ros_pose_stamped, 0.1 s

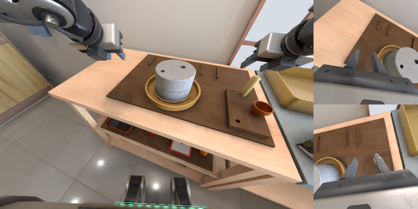R 463 -313 161, 63 -12 -76, -23 -97 -4, 51. L 472 158 184, 70 -4 -71, -3 -100 3, 40. Base. Camera 118 3 340, 66 3 -75, 4 -100 0
right_pose: {position: {x: 0.4627, y: -0.3135, z: 0.1613}, orientation: {x: 0.932, y: -0.116, z: 0.343, w: 0.021}}
right_gripper: {position: 0.0505}
left_pose: {position: {x: 0.4716, y: 0.1577, z: 0.1840}, orientation: {x: 0.925, y: -0.006, z: 0.379, w: 0.020}}
left_gripper: {position: 0.0400}
base: {forward: 0.0000, left: 0.0000, turn_left: 0.000}

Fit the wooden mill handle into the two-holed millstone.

right_pose: {position: {x: 0.4535, y: -0.3396, z: 0.1619}, orientation: {x: 0.941, y: -0.141, z: 0.305, w: 0.032}}
left_pose: {position: {x: 0.4723, y: 0.1572, z: 0.1842}, orientation: {x: 0.925, y: -0.005, z: 0.380, w: 0.019}}
base: {forward: 0.0002, left: 0.0000, turn_left: 0.000}
